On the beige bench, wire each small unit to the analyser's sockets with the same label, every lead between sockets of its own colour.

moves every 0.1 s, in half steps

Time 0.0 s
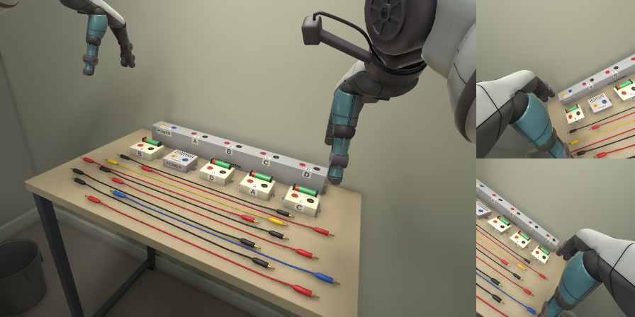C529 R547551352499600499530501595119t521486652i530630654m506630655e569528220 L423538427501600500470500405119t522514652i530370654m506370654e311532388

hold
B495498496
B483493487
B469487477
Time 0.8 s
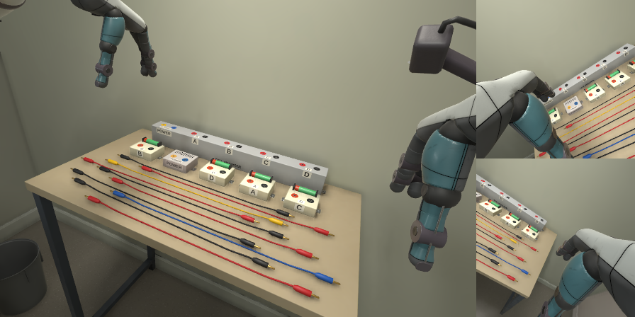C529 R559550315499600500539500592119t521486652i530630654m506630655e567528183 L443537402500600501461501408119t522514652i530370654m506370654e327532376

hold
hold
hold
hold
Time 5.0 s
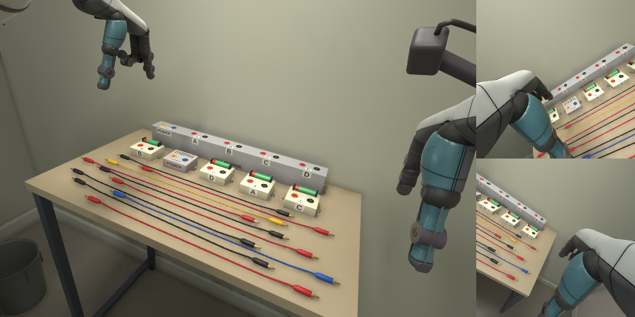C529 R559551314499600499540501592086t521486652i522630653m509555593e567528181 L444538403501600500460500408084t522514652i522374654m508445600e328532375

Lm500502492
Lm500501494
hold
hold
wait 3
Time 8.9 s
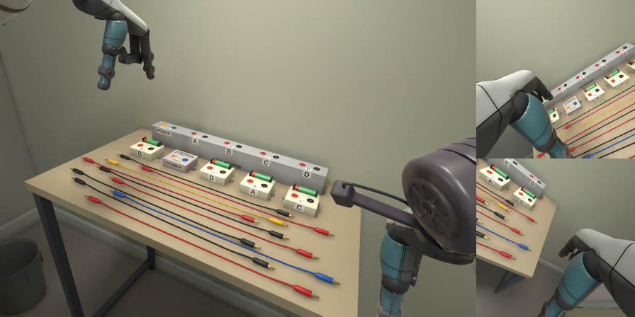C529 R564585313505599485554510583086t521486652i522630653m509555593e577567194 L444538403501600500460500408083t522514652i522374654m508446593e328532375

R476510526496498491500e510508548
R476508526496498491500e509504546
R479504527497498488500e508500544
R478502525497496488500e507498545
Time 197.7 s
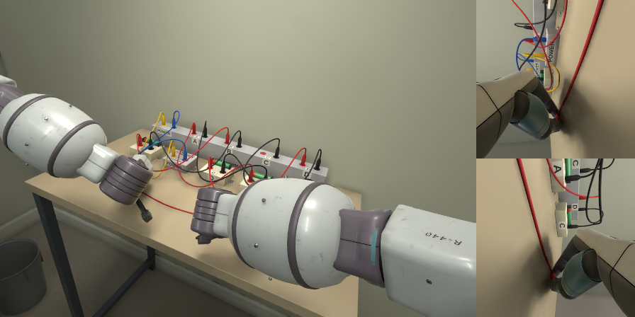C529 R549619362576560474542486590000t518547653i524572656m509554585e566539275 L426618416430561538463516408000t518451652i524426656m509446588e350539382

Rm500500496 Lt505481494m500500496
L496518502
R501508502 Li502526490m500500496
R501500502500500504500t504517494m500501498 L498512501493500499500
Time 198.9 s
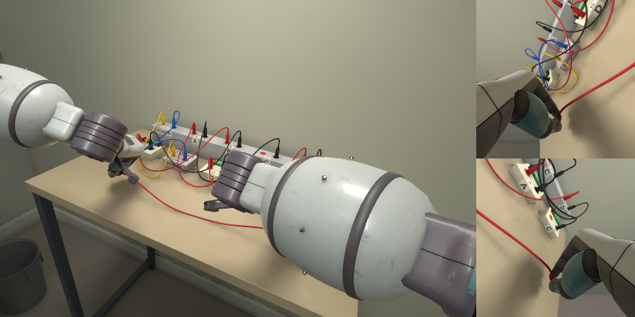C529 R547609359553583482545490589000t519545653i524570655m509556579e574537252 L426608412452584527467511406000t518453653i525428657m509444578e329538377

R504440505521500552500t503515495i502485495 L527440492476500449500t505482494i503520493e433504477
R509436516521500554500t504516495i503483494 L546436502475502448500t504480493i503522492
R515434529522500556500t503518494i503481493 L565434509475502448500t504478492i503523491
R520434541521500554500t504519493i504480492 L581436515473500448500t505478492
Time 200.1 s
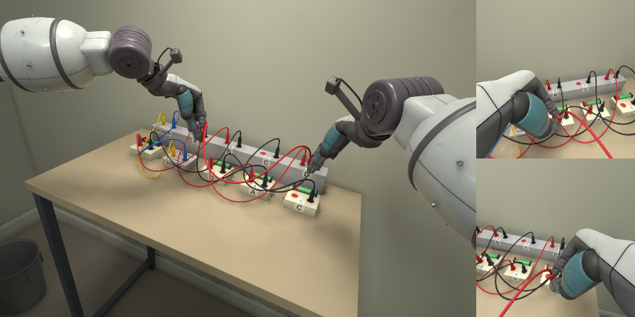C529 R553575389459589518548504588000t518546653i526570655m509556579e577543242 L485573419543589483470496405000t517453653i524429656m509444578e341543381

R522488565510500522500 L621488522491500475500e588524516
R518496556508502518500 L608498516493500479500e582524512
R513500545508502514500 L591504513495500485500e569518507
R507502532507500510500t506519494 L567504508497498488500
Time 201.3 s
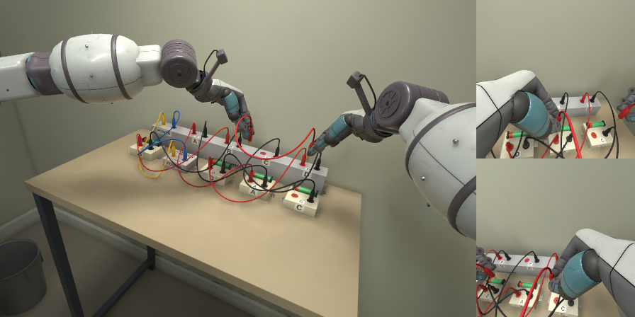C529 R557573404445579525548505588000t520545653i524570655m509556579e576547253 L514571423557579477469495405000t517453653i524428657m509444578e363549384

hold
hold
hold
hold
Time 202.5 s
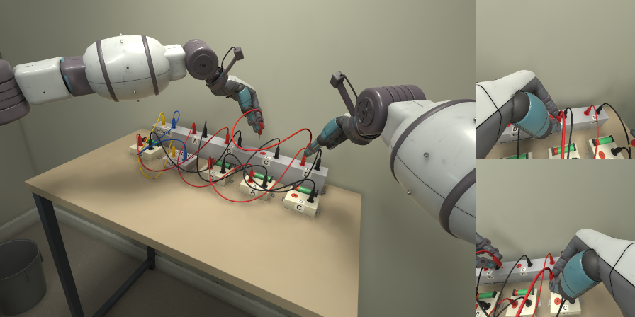C529 R555576405452580536567506574000t520545653i524570655m509556579e575543251 L524572440554579472465491407000t517453653i524428656m509444578e381550383

R492542501499538498500t502515496i502486495 L529524553499504503500t504481494i503519494
R494552501499538498500t503517495i503484494 L525530543499504503500t505480493i503520493
R495562502498534501500t503518494i503482494e496502517 L520536535499504503500t505478492i502522491
R495570502498530501500t503520493i503481493e497510519 L516540526499502503500
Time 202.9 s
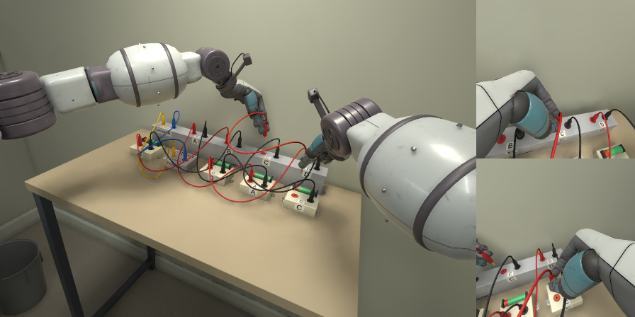C529 R555586406463580547584507554000t519546653i525570655m509556579e575543252 L529578449551580468462488408000t515452653i524429656m509444578e395554380

R495572502499522498500t503517494i502483494e498514516 L510544518499502503500t506482494i503519493
R497566499499512498500t504515495i502484494e500518511 L505542511t506488497i503514496
R500548500t504509498i502490497e502514504 L502532505t506489498i502512497
R500534500 L501526502t505489497
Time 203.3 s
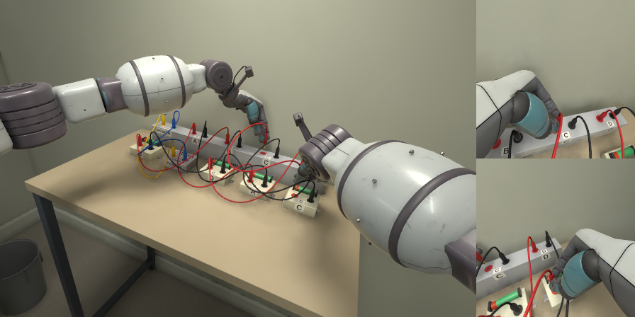C529 R554600406469581550589506545000t518545653i524570655m509556579e575546254 L530587452550580467461487409000t516452653i525428656m509444578e399558380

R500522500 L500516500
L499512498
hold
hold
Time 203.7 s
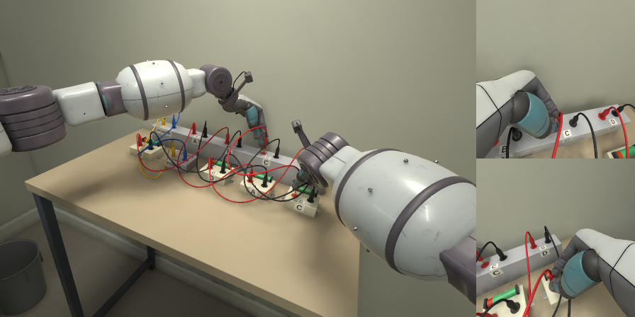C529 R554603406469581550589506545000t519545653i525570656m509556578e575547255 L530590452550580468461487409000t516452653i524428657m509444578e399559380

L500498500
hold
hold
R500504500499502503500 L500502500
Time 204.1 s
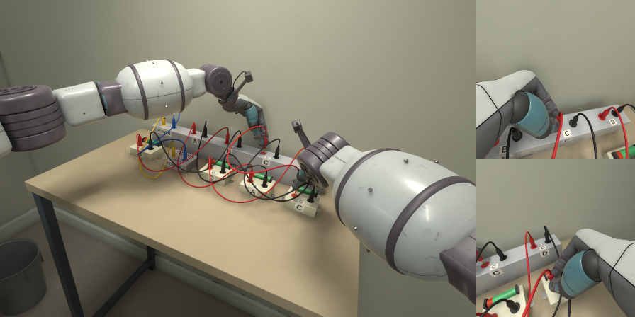C529 R554603406469581550589506545000t519545653i525570656m509556579e575547255 L530590452550580468461487409000t516452653i524428657m509444578e399559380

R500510500 L498504501
R500512500498500501500 L498508501
R502514499 L501510502
R500514500 L500512500
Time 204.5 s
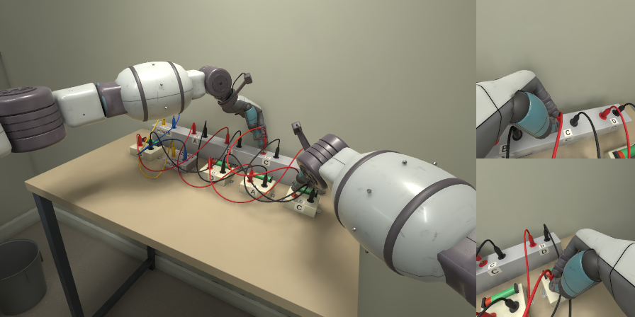C529 R554604406468581550589507545000t519545653i525570656m509556578e575548255 L530591452550580468461487409000t516452653i524428657m509444578e399560380

R500516500t503511497i501488496 L500512500
Rt503510497i501489496 L500510500
Rt503512497i502487496
Rt503514496i502485495 Lt505486496i502514496
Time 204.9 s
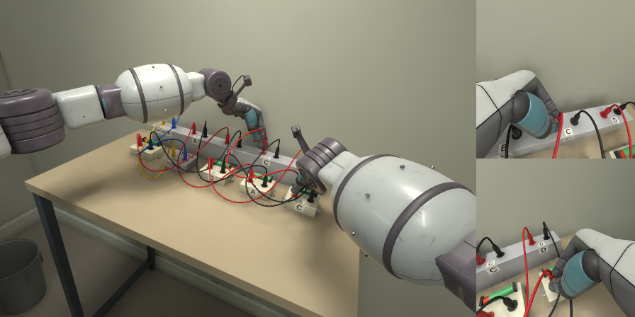C529 R554606406469581550589507545000t519545653i524570655m509556578e575549255 L530592452550580468461488409000t516452653i524428657m509444578e398561380

Rt504516495i503484494 Lt505484495i502516495
Rt504518494i503482493 Lt505482494i503518494
R500506500500502500500t504521493i503479492 Lt505479493i503520493
R497506499500518500500i503480492 L501510502t506477492i504522492
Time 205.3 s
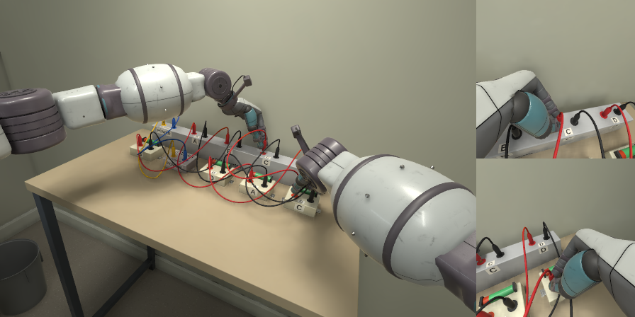C529 R554606406469581550589507544000t519545653i524569655m509556578e575549255 L530592452550580468461488409000t517452653i525429656m509444578e398561380

R493508499499534503500e490492526 L503516501
R489508500498544501500e486490543 L503524503
R489508500500546500500e482490549 L502526504t505479492
R491508500500546500500e481492552 L502526504
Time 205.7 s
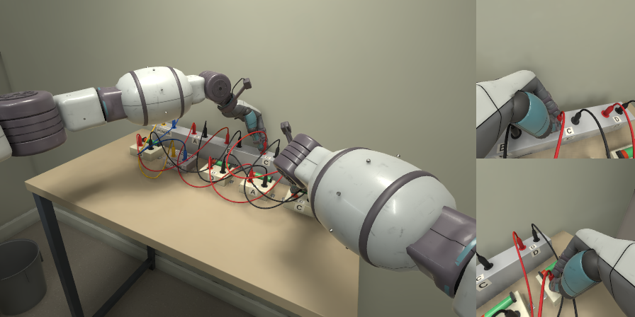C529 R554606406483580557598508518000t519545653i524569655m509556579e573547262 L530594452550580468461488409000t518452653i527429657m509444578e399562380

R491510500497542499500e479494553 L503532501
R494516502497528499500e484496539 L505536502
R497522503 L503538503
R502528504 Lt505480493i501523491
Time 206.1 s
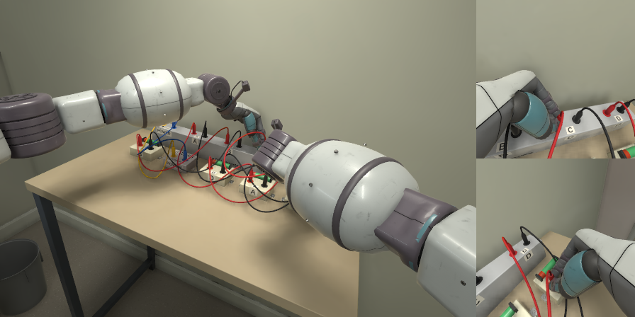C529 R553607405495580559600507498000t519545653i524569655m509556579e570546269 L530596452551580468461488409000t518452653i527430656m509444578e399564380

R502536504 L505534502
R502544505 L505520502
R502548505 L504506500
R502542505 L504504500
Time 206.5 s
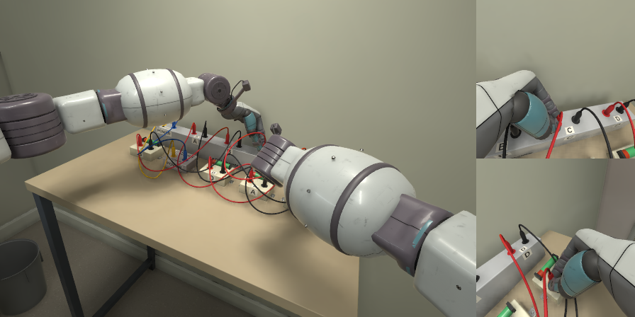C529 R553609405496580560600506498000t521545654i525568655m509556579e570548269 L530595452550580468461488409000t516452653i524430656m509444578e399564380

R500536504
R500522504
R500508504e497492503 Le498496501
R499506503
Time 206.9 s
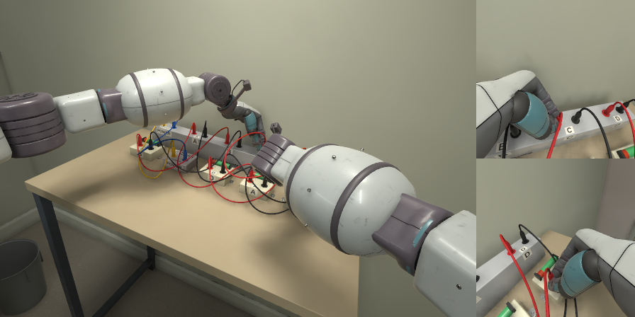C529 R553609405496581559600507497000t520545654i524568655m509556579e570547269 L530595452550580468461488409000t516452653i524430656m509444578e399563380

hold
hold
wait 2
Rt503518494i503483494m500499501 Lt504490497i502512496
Rt502508497i501494497m500498504 Lt499500500i500501500
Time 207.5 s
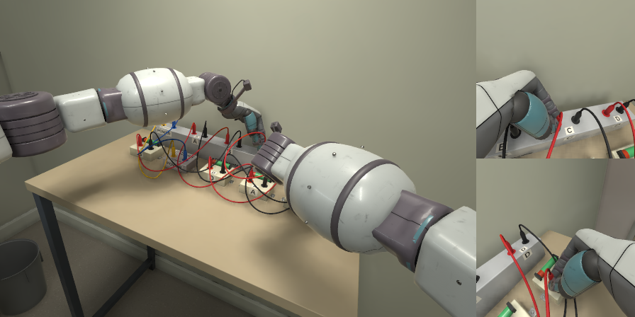C529 R553609405496581559600507497000t520545653i524569655m509556579e570547269 L530595452550580468461488409000t516453653i524430656m509444578e399563380

Rt501496499i499506499m500498510 Lt500501500i500499500
Rt501492500i499510500m500500507
Rt501492500i499510500m500500506 Lt501500500i500499500
Ri499510500m499500505 Lt501501500
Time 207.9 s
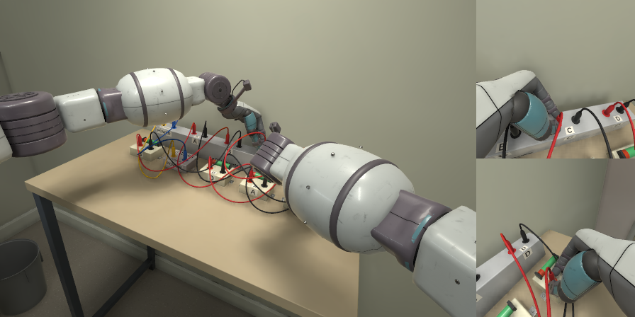C529 R553609405496581559600507497005t521539653i524574654m509555588e570547269 L530595452550580468461488409000t516455653i524428656m509444578e399563380

Ri499509500m499501506 Lt501505500i499495499m500500501
Rt501500500i498510501m499501507 Lt503509500i498489499m500500502
Rt500501500m500501506 Lt504510500i499489499m500502509
Ri498510502m500500504 Lt504505500i500496499m500501506
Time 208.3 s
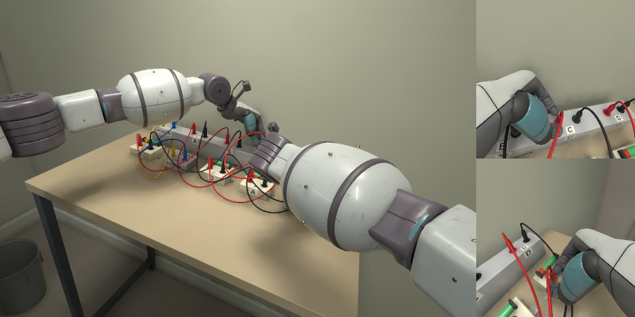C529 R552609406497581559600506497008t522537653i524576653m508555596e570547270 L530596452550580468461487409010t519462653i523419655m509445581e399563380

Lt502501500i500502499m500501509
Ri498510502 Lm500500506
R510502498 L499498503i500502500m500500506
R511492491m500499499 L496492506
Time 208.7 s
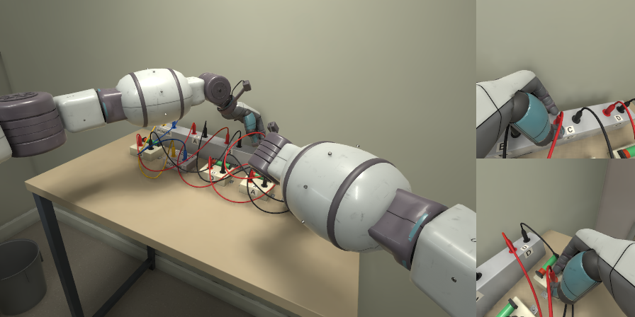C529 R552609406497581559600506497009t521538653i523578654m508555597e570547270 L530596452550580468461487409010t521464653i523420655m509446590e398563380

R513478479i498509502 L490480511m500500502
R512460467m500499498 L481466512
R512438451m500499498e515478450 L471448519
R507422442m500500498e515466439 L461432526
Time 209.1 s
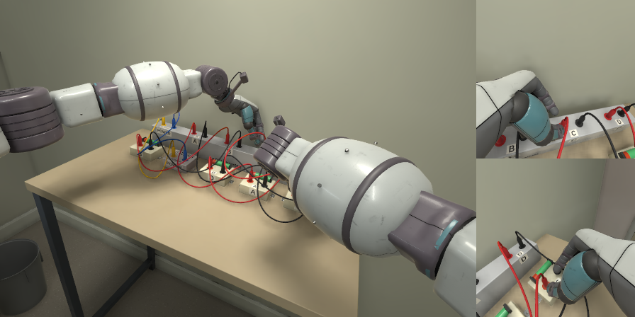C529 R554601399496581559600507497011t521538653i522584656m508554596e572544263 L527589455550580468462488408010t521463653i523421655m509446593e396560380

R506418445500494500500i500503500m500500498 L443424525500498500500e465458509
R508428459500482500500i501496499 L420428517500492500500m499499501
R511432475500472500500i501494498 L407432501500486500500
R511448480500468500500i501494499 L397450488500484500500
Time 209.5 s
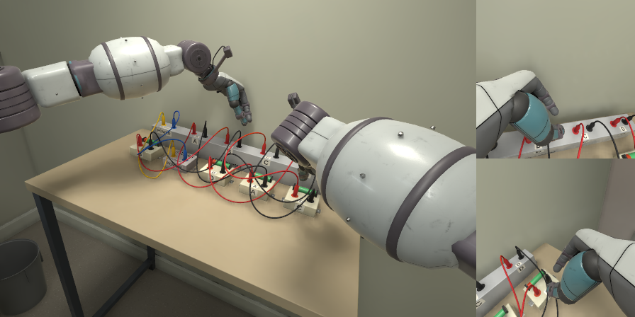C529 R555586390489581558599507509010t521538653i523583655m508554594e575540249 L511574458553581473468489406010t521463653i523421655m508445593e381552383

R511452484502470499500 L394458481501484497500e371476508
R513460485502472499500i500498500 L391466480501486497500
R513466485503474501500 L388474479500486500500
R513470485503476501500 L386484480500488500500
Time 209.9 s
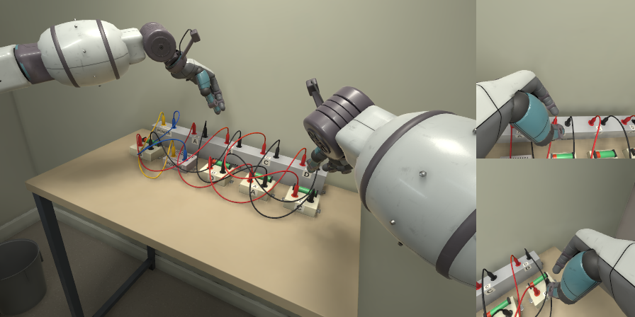C529 R557577387478580555595506529009t521538653i523579655m508554594e577541239 L489566454557580481479491403010t521463653i523421655m508445593e354548384

R513472485502476499500e503508477 L386490480500488500500e384496483
R513474485500478500500e503500466 L385494481500488500500e386496473
R513476484500478500500 L385496481500490500500e390498472
R512478482502480499500 L383500481500490500500e395508469
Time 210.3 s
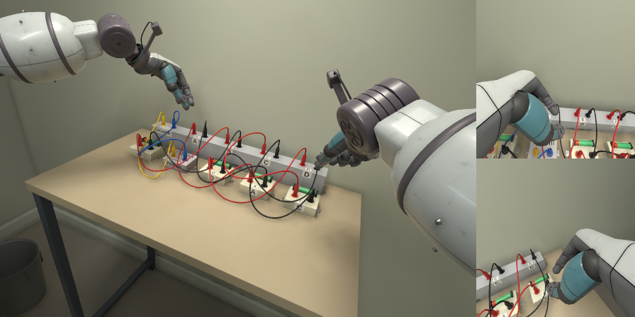C529 R559572384470580552590506543009t521538653i523579655m508554594e578541231 L468564451559580487488493401010t521463653i523421655m508445593e329548379

R512482482503482501500 L385502482500490500500e397512464
R514484481501484502500 L385504482500492500500e397512458
R514484481500484500500 L386502484500492500500e399510453
R510488478502486499500 L384506485500492500500e404514450
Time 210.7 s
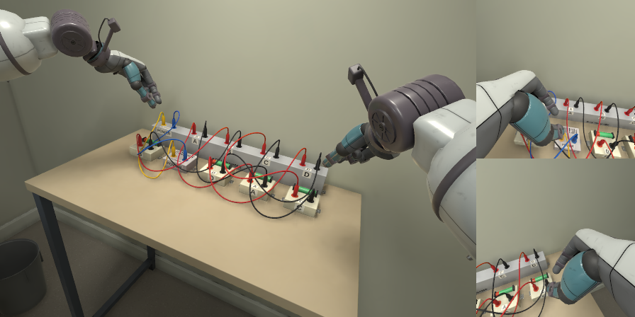C529 R562568380463580547583506555009t521538653i523579655m508554594e579543226 L440564447560580493496494400010t521463653i523421655m508445594e308550370

R512490477502486499500 L384508485500494500500e410514448
R511492476500488500500 L385506487500494500500e412514444
R511492476500488500500 L388504488500494500500e421514443
R510496474500490500500 L390504489e428514444
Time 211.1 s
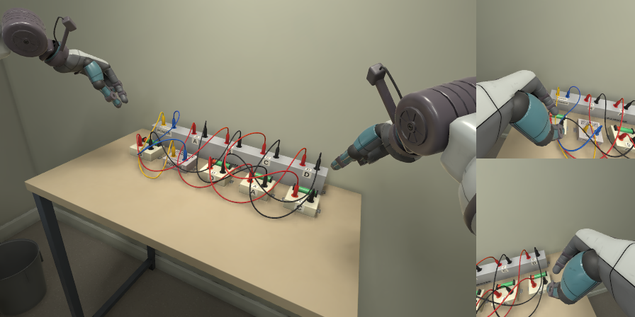C529 R564566374459580544578505563009t521538653i523579655m508554594e579545220 L416566444561579497501495400010t521463653i523421655m508445594e289553359

R510496478500492500500 L405502491500498500500
R507500482 L427502493498498501500
R504502489500498500500 L455502496498498501500
hold
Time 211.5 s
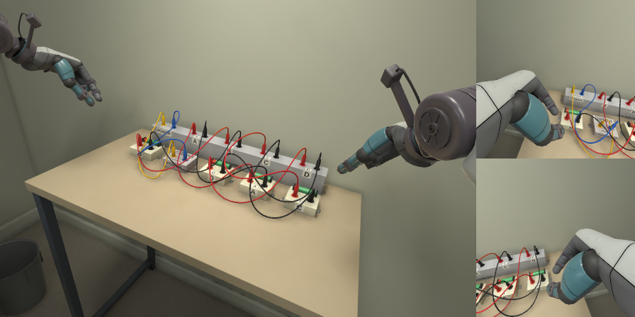C529 R565565370458580543575504566009t521538653i523579655m508554594e579546216 L400566442561579498503495400010t521463653i523421655m508445594e279555350

hold
hold
hold
hold
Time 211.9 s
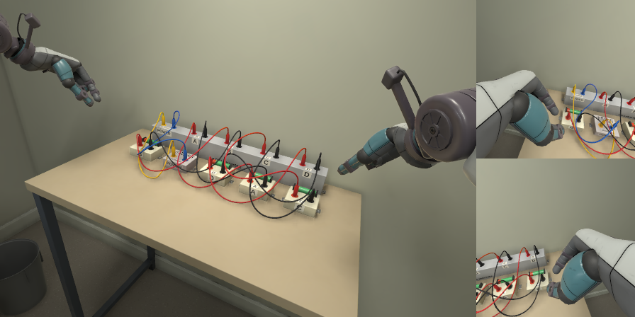C529 R565566371457580543575505566009t521538653i523579655m508554594e579547216 L400566442561579497503495400010t521463653i523421655m508445594e279555350

hold
hold
L500500500
hold
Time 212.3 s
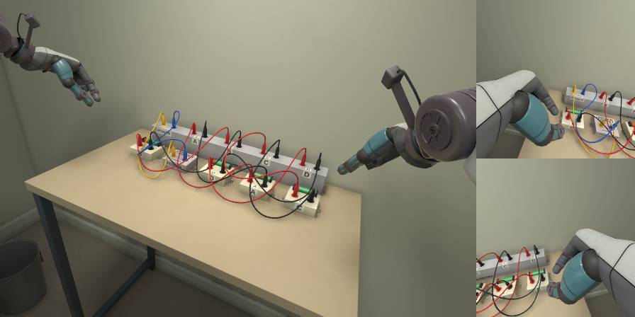C529 R565565370457580543575505566009t521538653i523579655m508554594e579547216 L400566442561579497503495400010t521463653i523421655m508445594e279555350

hold
hold
hold
hold
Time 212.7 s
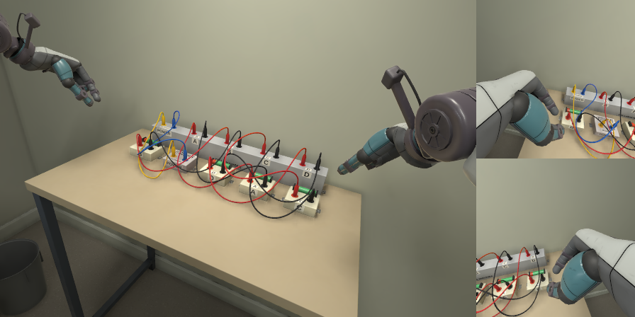C529 R565565370457580543575505566009t521538653i523579655m508554594e579547216 L400566442561579497503495400010t521463653i523421655m508445594e279555350

done
